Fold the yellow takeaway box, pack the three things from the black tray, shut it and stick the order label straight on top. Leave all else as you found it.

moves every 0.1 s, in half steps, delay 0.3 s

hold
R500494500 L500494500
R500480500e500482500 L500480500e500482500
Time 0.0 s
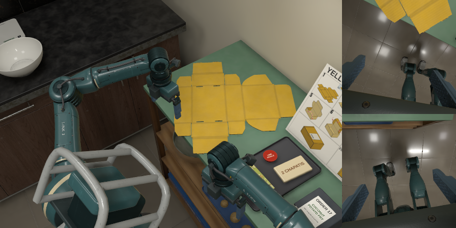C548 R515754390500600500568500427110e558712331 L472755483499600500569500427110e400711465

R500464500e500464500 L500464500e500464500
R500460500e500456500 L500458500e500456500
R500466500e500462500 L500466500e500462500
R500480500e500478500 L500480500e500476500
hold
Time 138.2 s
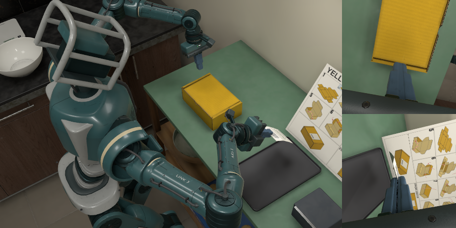C548 R558771466572555543547416529000e512722367 L503776555509599486416500446000e425713581

R435502585503500497500e539490614
R431504581505500496500e529498616
R424504575504498494500
R419504570502498495500
R419502568503500497500
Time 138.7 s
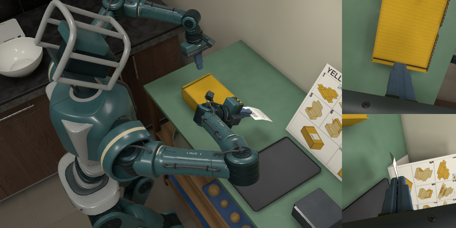C548 R543772490574551545543414526000e527719396 L503776555509599486416500446000e425713581

R422502571503500497500e490508622
R426504576503500497500e476496629
R431504581502500495500
R436502587502498495500
R445502583503498497500
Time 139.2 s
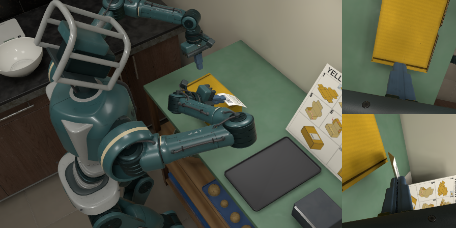C548 R523773510576546546539411524000e529722429 L503776555509599486416500446000e425713581

R466502552
R488502518
hold
hold
hold
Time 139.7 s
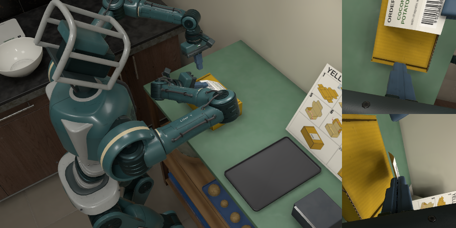C548 R509774528577543547536410523000e519725455 L503776555509599486416500446000e425713581

hold
R501514497 L536514478493500510500
R498530495e496514506 L570530456488498516500
R497540493e495518509 L578542444489498516500
R493538494e496518511 L565544443494500511500
R489536494 L550546441496500506500
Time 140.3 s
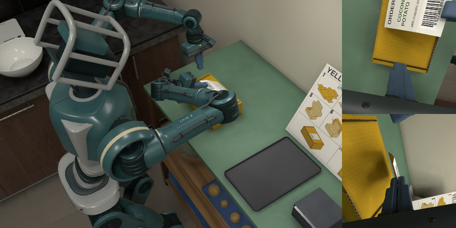C548 R509774528577543548536410523000e520726455 L505777553507598484416497446000e429714579

R488538492 L542548442
R491538495 L526532465
R494536496 L510512487
R495522498 L500510500
L500520500
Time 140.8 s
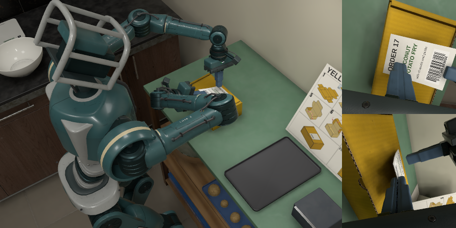C548 R507785526577543548536410523000e518732457 L522789538497598478417486446000e450723564

L500526500
R500500500500500500510 L500524500
L500514500
R500500500 L501512502
hold
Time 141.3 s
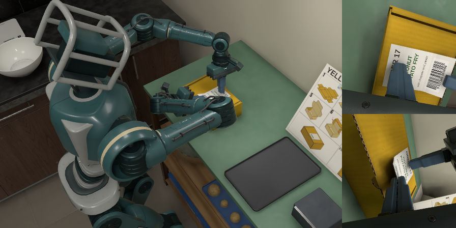C548 R506790526577543548536410523000e517735458 L523794536498598478417486446000e452726562

R499500498
R490498491
R478494484500500500530
R469480474
R476468465499500503500 L500508500
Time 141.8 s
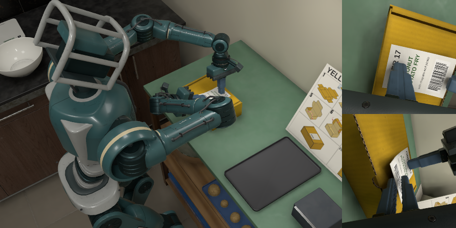C548 R506790525577543548536410523010e517735458 L523794536498598478417486446000e452727562

R514466457495500509500e524466461 L500492500
R553470453492500512500 L495478498e493478505
R573472448490500513500 L470476481
R575474447490500513500 L445490465
R575476447490502513500 L458508475
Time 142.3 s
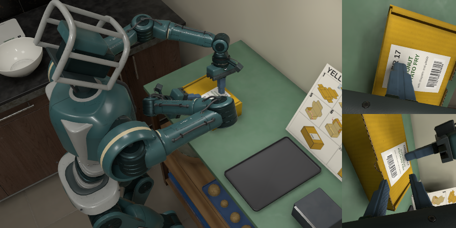C548 R502784517575545547538411524039e519732455 L523794536498598478417486446000e452726562

R575476447491502515500 L484518489
R575476447491500515500 L499522498
R570476452490500513500e500466395 L500522500
R544484470495500509500 L498514501
L498506501
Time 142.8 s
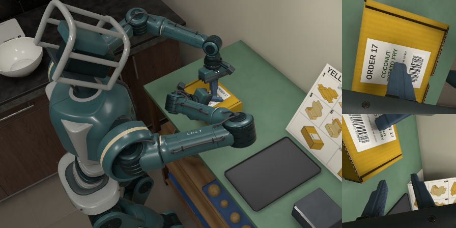C548 R522777503569559543550419531040e529721426 L515793531498598478417487446000e447723567

L498490501
L495474498e496480502
R500500500 L470474481e482474514
L445490465e473478523
L457508473e484490514
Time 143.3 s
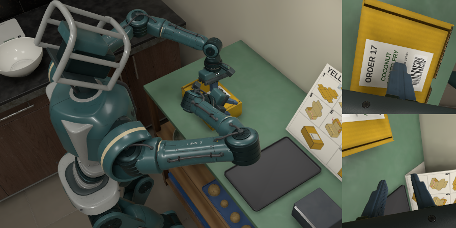C548 R531774496565565541555424534040e529717411 L515794531498598478417486446000e447724568

L484518489e495502504
L500522500
L500522500
L500514500
L500504500
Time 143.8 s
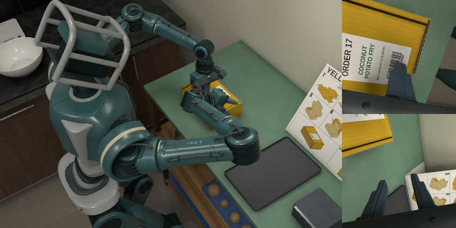C548 R531774496565564541555424534040e529717411 L507793526498598478417487446000e443720571

L500486500
L500468500
L500470500
hold
hold
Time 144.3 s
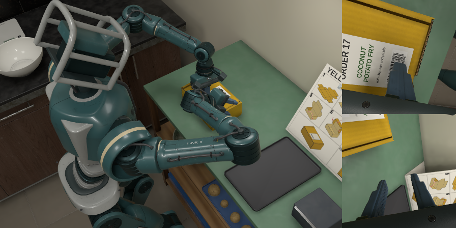C548 R531774496565564540555424534040e529717411 L507794526498598478417486446000e443721571

hold
L493474514502500499540
L486448532503500497500
L477444556506500493500e454464529
L469456573508500494500e443468534
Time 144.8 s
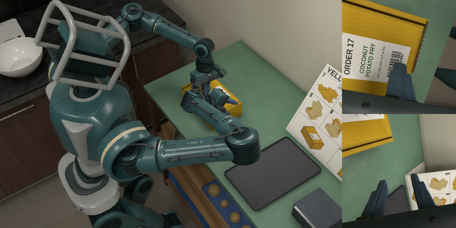C548 R531774496565564540555424534040e529717411 L507790526498598478417486446000e443719571

L466460581508500494500e438474534
L466460581508500492500
L466460581508502492500
L468462575508502494500
L480476548505500498500
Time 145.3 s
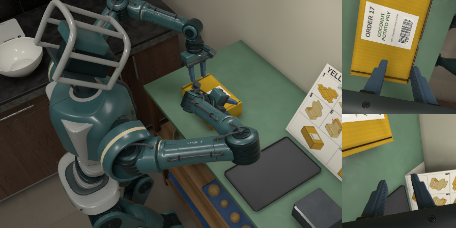C548 R531774496565565541555424534040e529717411 L500777543504599484417494445040e430712578

L494492516
hold
hold
hold
hold
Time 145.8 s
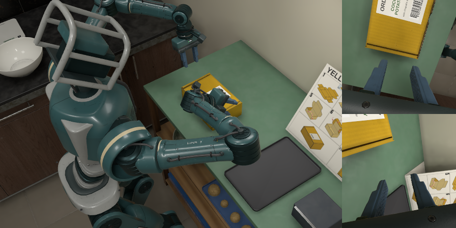C548 R531774496565564541555424534040e529717411 L494770556507599488416500446040e418710584

hold
hold
hold
hold
hold
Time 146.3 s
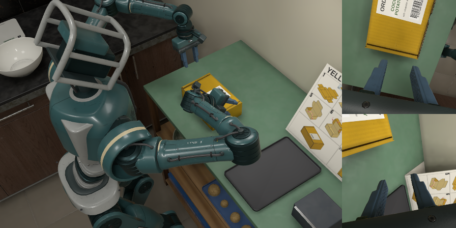C548 R531774496565564540555424534040e529717411 L494770556507599488416500446040e418710583

hold
hold
hold
hold
hold
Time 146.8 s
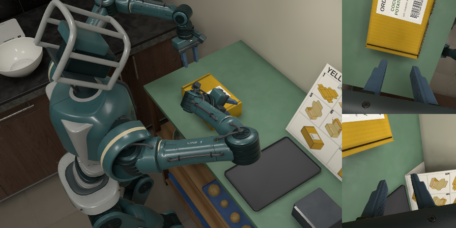C548 R531774496565564541555424534040e529717411 L494770556507599488416500446040e418710583

done
